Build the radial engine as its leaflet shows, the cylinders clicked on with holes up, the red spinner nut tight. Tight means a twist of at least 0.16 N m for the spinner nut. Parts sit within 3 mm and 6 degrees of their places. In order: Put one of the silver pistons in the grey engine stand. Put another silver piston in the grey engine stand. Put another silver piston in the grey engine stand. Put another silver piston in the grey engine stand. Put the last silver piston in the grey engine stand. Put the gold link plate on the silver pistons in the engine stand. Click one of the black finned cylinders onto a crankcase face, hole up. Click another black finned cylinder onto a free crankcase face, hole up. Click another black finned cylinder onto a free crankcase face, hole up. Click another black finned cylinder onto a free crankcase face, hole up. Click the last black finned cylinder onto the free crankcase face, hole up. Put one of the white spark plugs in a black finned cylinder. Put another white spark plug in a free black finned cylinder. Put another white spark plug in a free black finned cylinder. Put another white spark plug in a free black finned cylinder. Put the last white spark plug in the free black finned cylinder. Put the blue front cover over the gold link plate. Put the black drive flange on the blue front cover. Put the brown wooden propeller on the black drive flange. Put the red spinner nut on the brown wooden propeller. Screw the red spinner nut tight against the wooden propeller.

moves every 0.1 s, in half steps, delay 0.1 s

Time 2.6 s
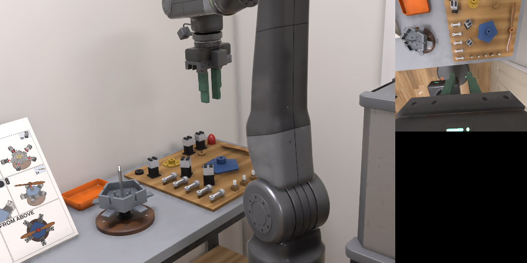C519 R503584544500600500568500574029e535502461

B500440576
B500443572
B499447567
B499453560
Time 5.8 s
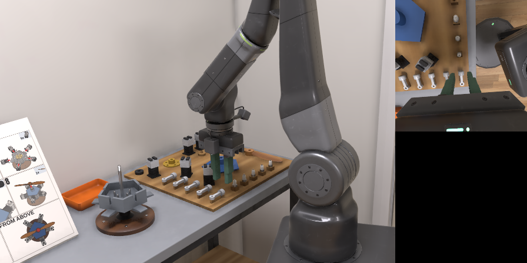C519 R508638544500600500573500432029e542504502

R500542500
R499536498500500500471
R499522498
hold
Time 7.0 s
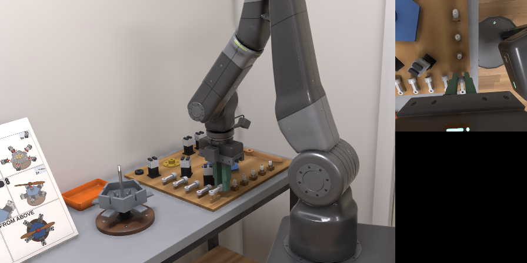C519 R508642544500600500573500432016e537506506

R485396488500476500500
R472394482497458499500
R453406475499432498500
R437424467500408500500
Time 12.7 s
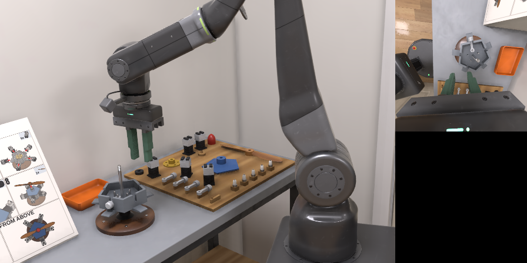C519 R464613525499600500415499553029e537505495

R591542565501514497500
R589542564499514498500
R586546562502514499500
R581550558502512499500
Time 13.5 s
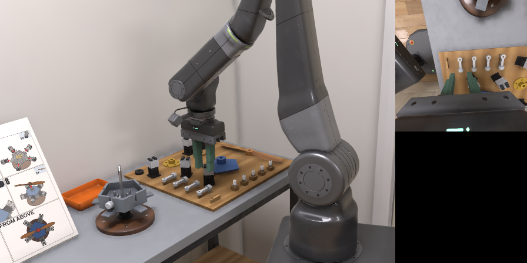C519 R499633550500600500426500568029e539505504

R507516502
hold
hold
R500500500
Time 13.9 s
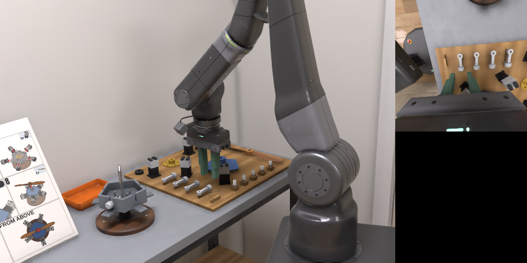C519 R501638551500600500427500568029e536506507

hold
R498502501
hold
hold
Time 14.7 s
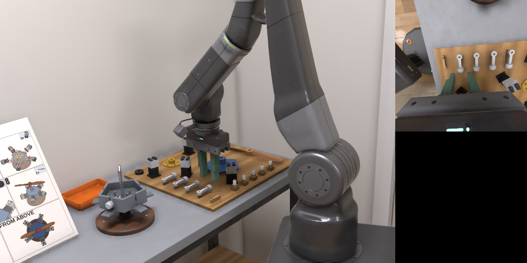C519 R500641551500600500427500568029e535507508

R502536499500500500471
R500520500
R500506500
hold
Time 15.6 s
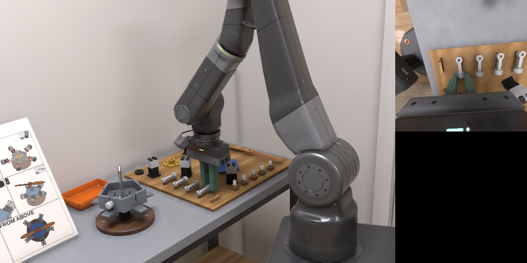C519 R500647551500600500427500568016e528509512

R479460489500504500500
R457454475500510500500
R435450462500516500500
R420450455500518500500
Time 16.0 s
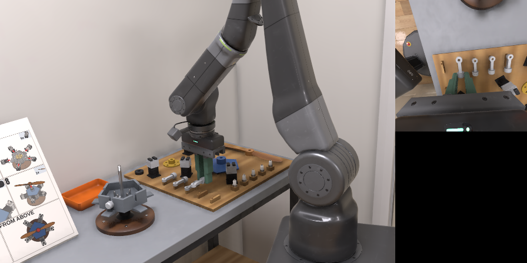C519 R496639549500600500430500571016e533507507

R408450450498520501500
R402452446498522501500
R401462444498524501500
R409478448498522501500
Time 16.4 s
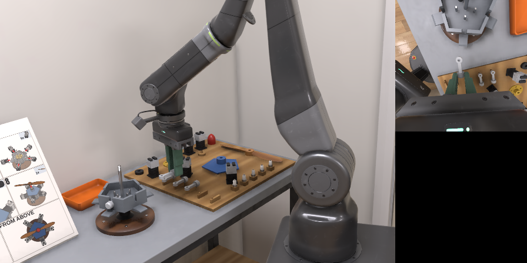C519 R477629538500600501441500581016e532506501

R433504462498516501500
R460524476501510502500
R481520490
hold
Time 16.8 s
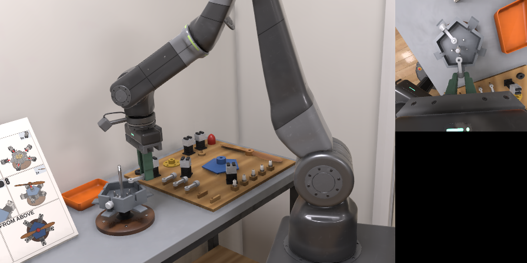C519 R462627531501600500451500587016e524509499

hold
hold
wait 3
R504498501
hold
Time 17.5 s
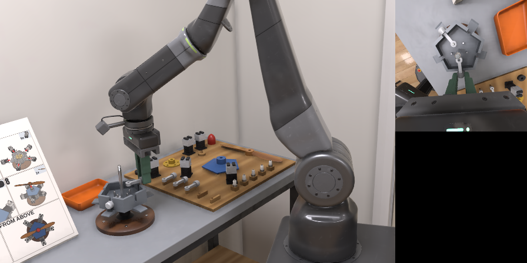C519 R461629530500600501452499588016e523509499

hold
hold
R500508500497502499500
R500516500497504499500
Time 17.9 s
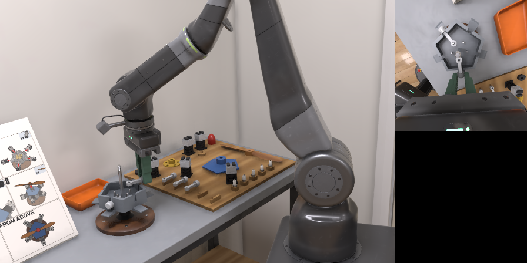C519 R461629530500600500452500588016e523509499

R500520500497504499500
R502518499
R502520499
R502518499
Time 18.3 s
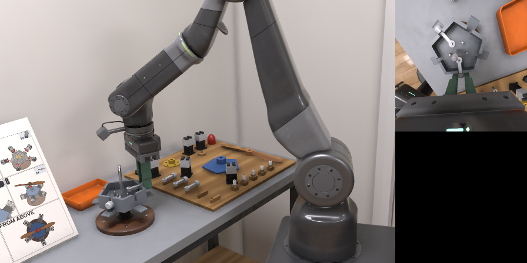C519 R461633530501600499454501589016e520510500

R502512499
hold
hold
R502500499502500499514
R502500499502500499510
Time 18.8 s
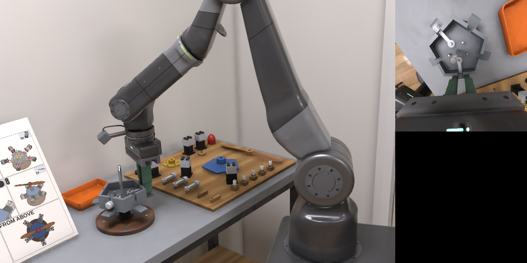C519 R461636530501600499454501589016e518511500

R502500499500500500500
hold
hold
hold
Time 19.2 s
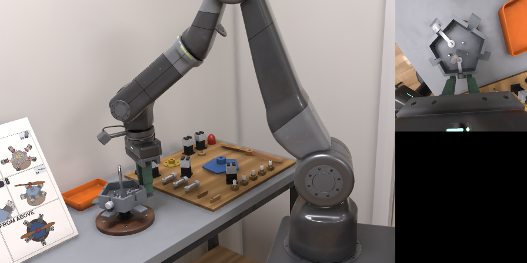C519 R461636530501600499454501589026e518511500

R500484500
R500456500
R519450517500494500503
R553470547500484500500
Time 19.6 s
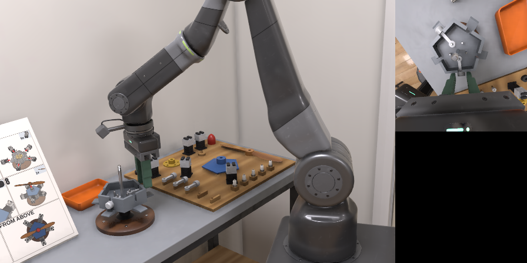C519 R461630530501600499453501588026e521510500

R579496571500476500500
R591514582501474502500
R594524583503472501500
R591530580502472499500
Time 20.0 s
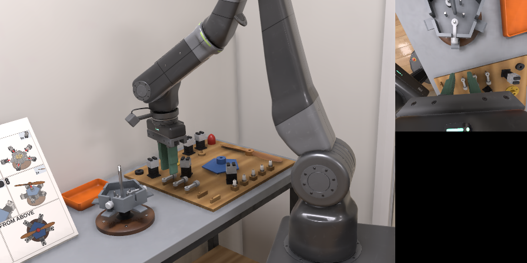C519 R475629543500600499441501581029e529507503

R575534566502476499500
R553534547502484499500
R531526527502492499500
R512512510
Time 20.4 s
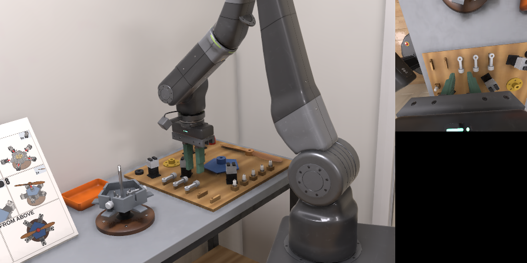C519 R492637558500600500428500569029e531508510

hold
hold
hold
R502500499
R502504499
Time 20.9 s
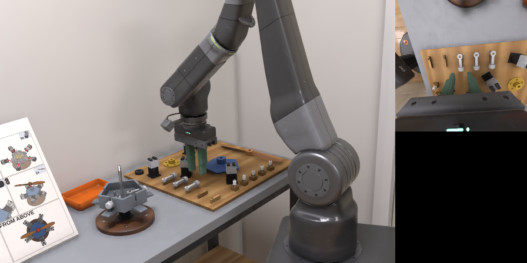C519 R492638558500600500427500569029e530509512

R500520500500498500500
R500536500
R500540500
R501536497500500500471
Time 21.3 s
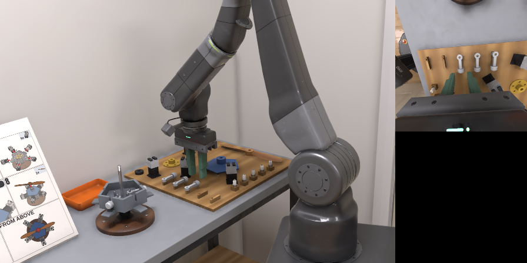C519 R492642559500600500427500568029e527510514

R501522497
hold
hold
hold
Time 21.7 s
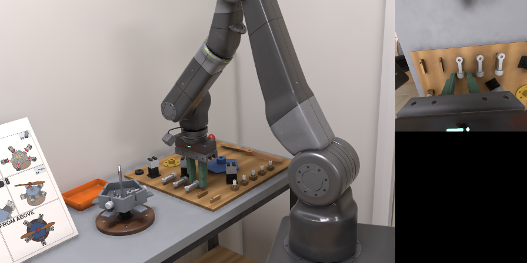C519 R492647559500600500427500568017e523512517

hold
R500496500
R500486500
R499472496500502500500
R493458486500512500500
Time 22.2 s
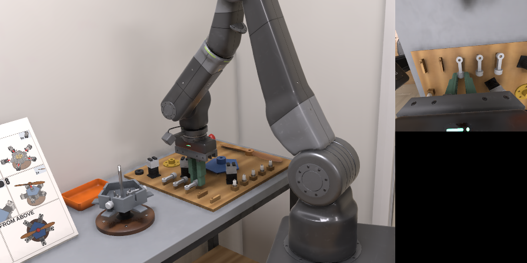C519 R492646559500600500427500568016e524512516

R482450473500526500500
R469452456500542500500
R459458440500556500500
R451462429500568500500
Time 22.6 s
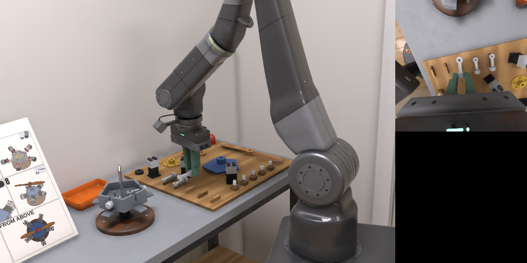C519 R488636553500600500440500580016e530508509

R446464422498576501500
R442468415498582501500
R438470410499586503500
R438476410501586502500
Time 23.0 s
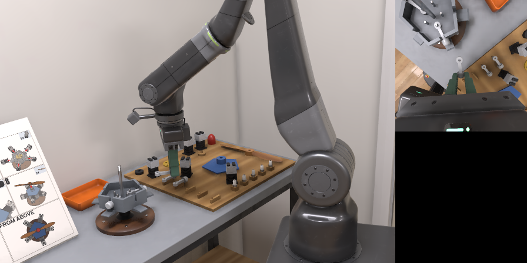C519 R477629537501600500491500600016e532506500

R440482416498582501500
R444492422498576501500
R452504432498566501500
R466518453498546501500
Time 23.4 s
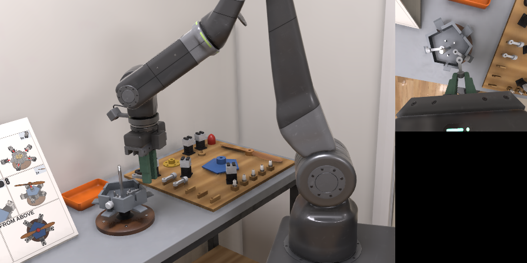C519 R464625519500600501549499587016e530506494

R482526473498526501500
R494520489498512501500
hold
hold
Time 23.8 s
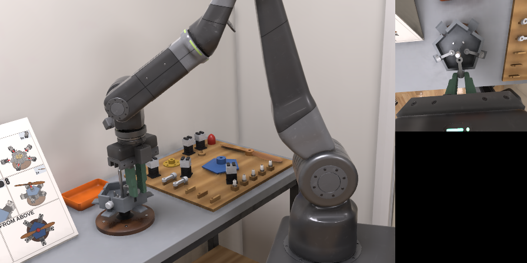C519 R459629512501600500568500573016e524508492

hold
R502508499
R502516499
R502520499
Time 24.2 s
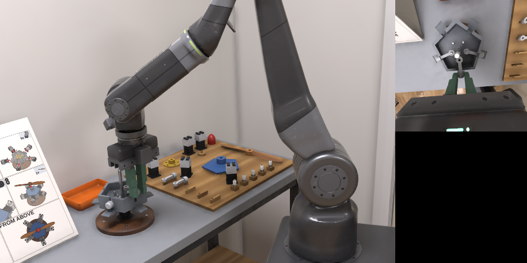C519 R459630512500600500568500573016e524508492

R502518499
R500518500
R502518499
R502512499
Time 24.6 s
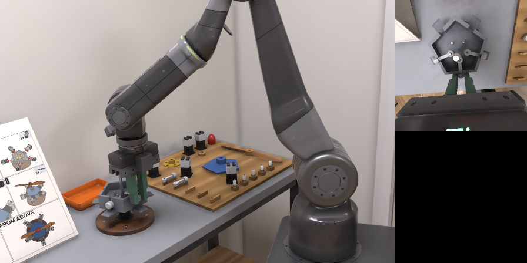C519 R459634512500600500568500573016e521510493

hold
hold
R502500499500500500514
R502500499500500500510
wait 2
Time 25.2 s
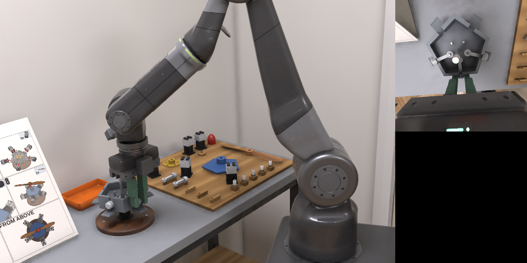C519 R459636512500600500568500573016e520510493

hold
hold
R501484502
R501456502
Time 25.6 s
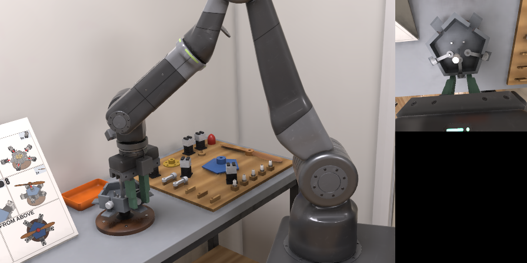C519 R459636512501600500568500573026e520510493

R509442518500514500503
R524448549500542500500
R539472579500566500500
R545494596500580500500
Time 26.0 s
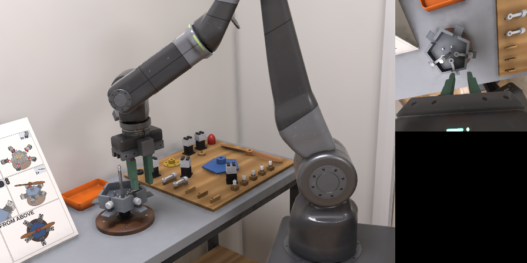C519 R462625519500600500582500558029e527507494

R550512603502586499500
R551522607502588499500
R551526607502588499500
R549528606502588499500
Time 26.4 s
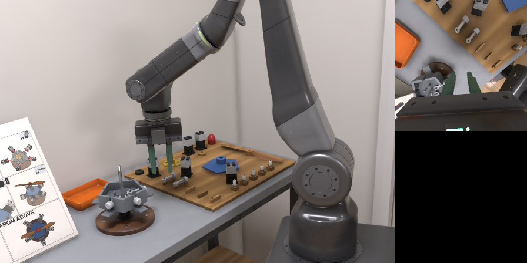C519 R473628541500600499600500498029e529507501

R546530598502582499500
R543530589502576499500
R535530573502560499500
R524530549503540501500
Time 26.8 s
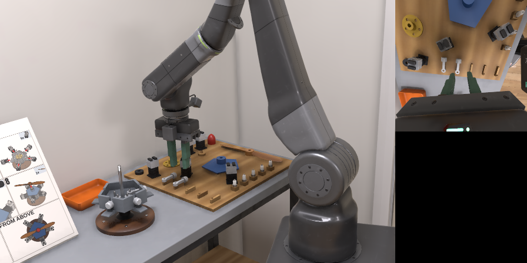C519 R482634561500600499582499443029e526510512

R513522525503522501500
R505510509502510499500
hold
hold
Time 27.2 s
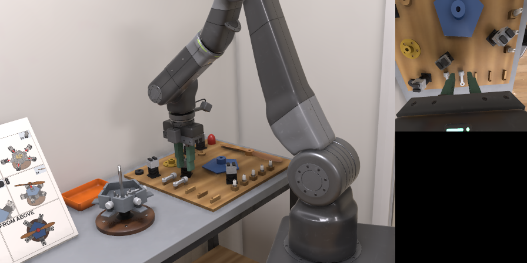C519 R484638566500600500573500431029e524512517

hold
hold
hold
R501498497
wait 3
R499518498
R500536500
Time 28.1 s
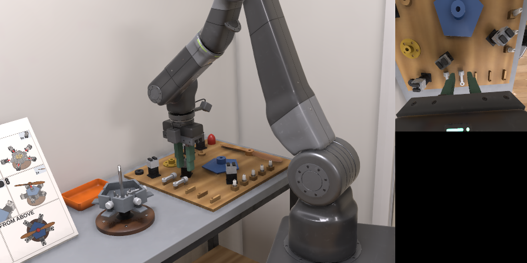C519 R484638566500600500573500432029e524512517

R500542500
R502536499500500500471
R501522497
hold
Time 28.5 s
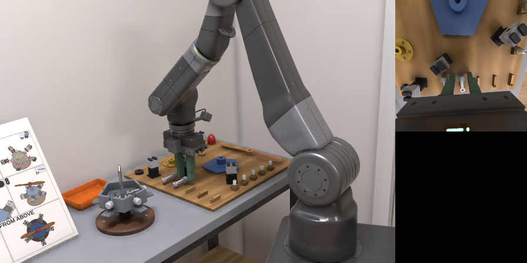C519 R484646566501600500573500432029e519515520

hold
hold
R502498499
R502496499
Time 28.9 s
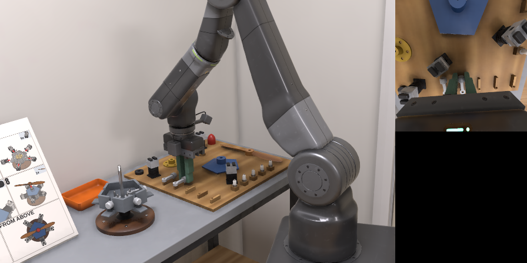C519 R484647566500600500573500432016e518515521

R502484499
R499470496500498500500
R490456489500492500500
R475448479500482500500
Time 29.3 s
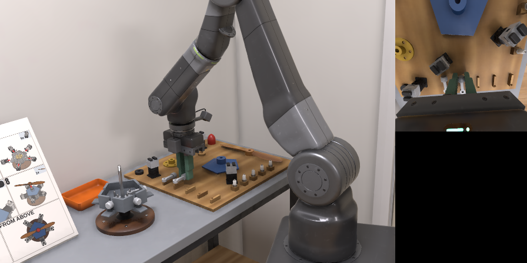C519 R484644566500600500573500432016e520514519

R456448467500470500500
R439452454500458500500
R426456444500450500500
R418460438498444501500
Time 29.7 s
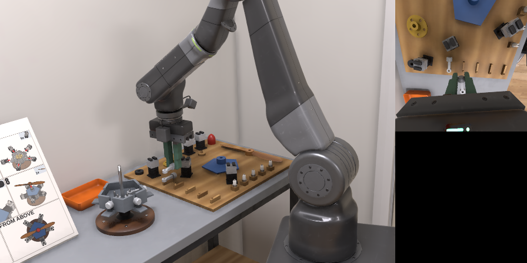C519 R475633560501600500586500449016e523511512

R415464435498440501500
R413472436498440501500
R418484438498442501500
R427496446499448503500
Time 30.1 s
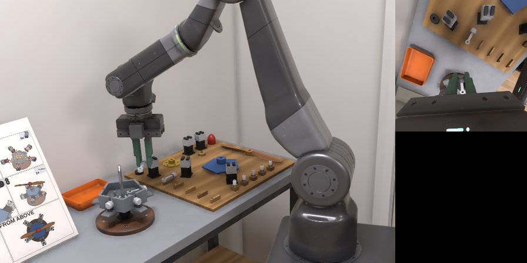C519 R457626546501600500599499490016e519512506

R450514461501464502500
R471526479501480502500
R490520491
R499506498
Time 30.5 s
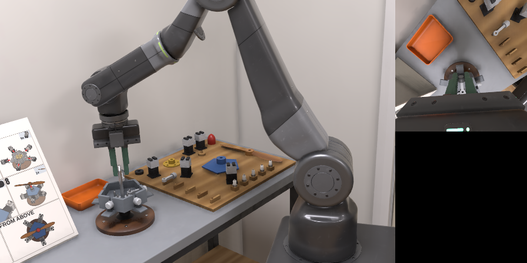C519 R445628538500600500598500518016e511515503

R504500499500500500500
hold
hold
hold
R503498501
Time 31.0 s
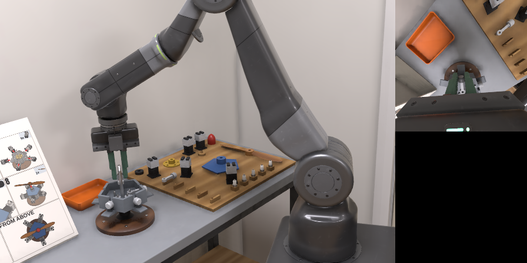C519 R445629537500600500598500519016e510515503

hold
R503498501
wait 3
R502506499
R503514497501502497500
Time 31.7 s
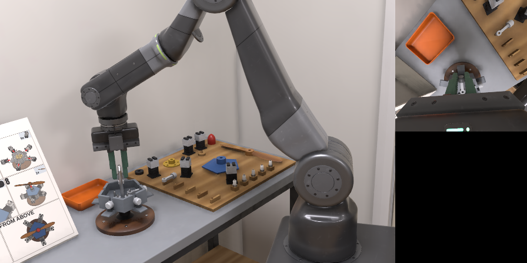C519 R445629538500600500598500519016e511515503

R503520497
R502518499
R503518501
R502518499
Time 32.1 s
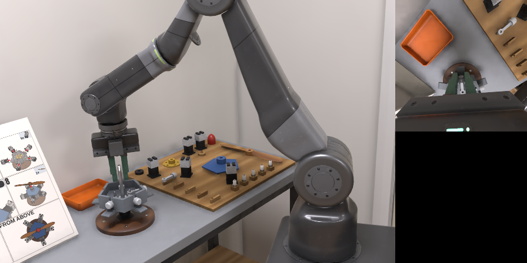C519 R445633537502600501598498518016e508516504

R502512499
hold
hold
R502500499500500500514
R502500499500500500510
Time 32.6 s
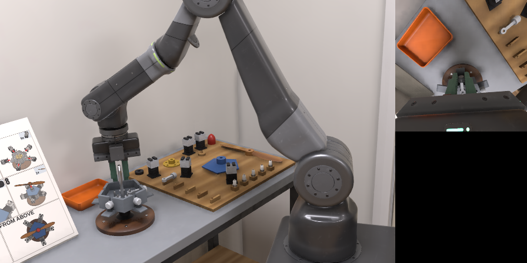C519 R445636537501600501598499518016e507517504

hold
hold
hold
hold
R502482499
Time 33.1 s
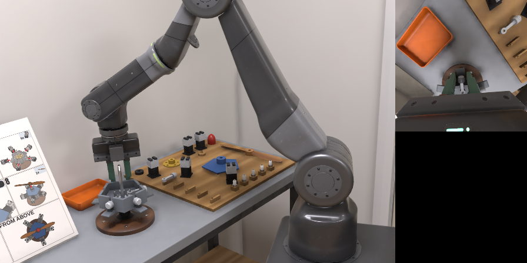C519 R445636537501600501598498518026e507517504

R500454500
R514448516500512500503
R540468545500532500500
R561494569500550500500
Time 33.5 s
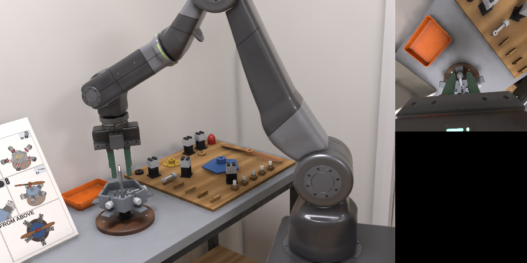C519 R447628540501600501599499511026e511515504

R572508580501560502500
R575514583501562502500
R576518585501564502500
R574522582500562500500
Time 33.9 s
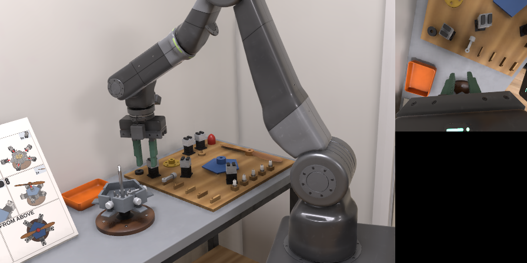C519 R462630557500600500595500468029e517513510

R568526575500556500500
R553528559500544500500
R538526540502530499500
R520520520502516499500
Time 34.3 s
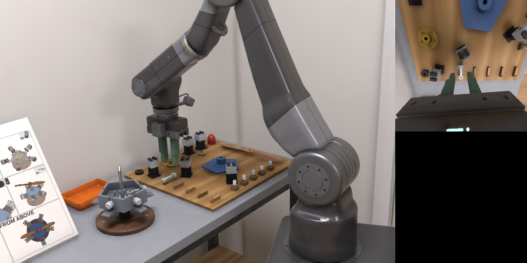C519 R475636572500600499576499435029e519514519

R509508507
R503500501502502499500
R501498497
hold
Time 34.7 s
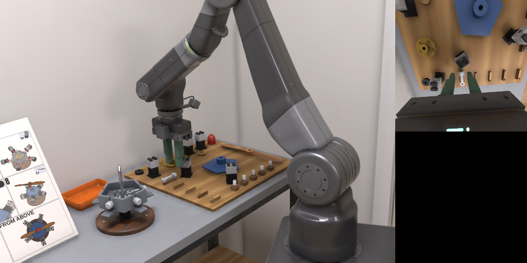C519 R476638574500600500573500431029e519515522

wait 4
R499498498
hold
R501498497
hold
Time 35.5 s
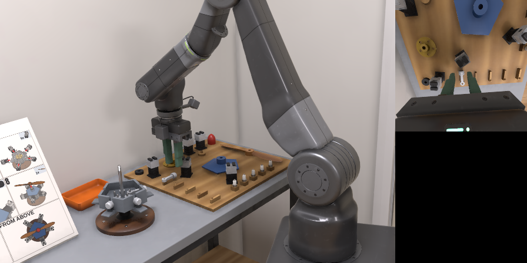C519 R476638574501600500573500432029e518515521

R502502499
R502518499
R502534499
R501540497
R501536497501500502471
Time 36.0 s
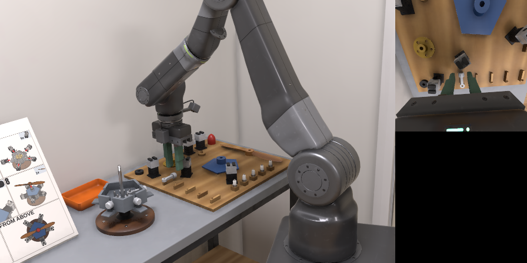C519 R476642574501600500573500432029e516517523

R501522497
R502506499
hold
hold
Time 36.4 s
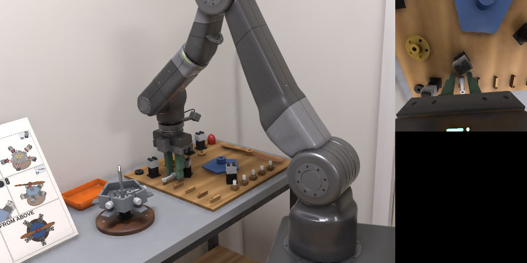C519 R476647574500600500573500432029e514519525

hold
R501496497
R501486497
R499472498500496500500
R491456493500484500500
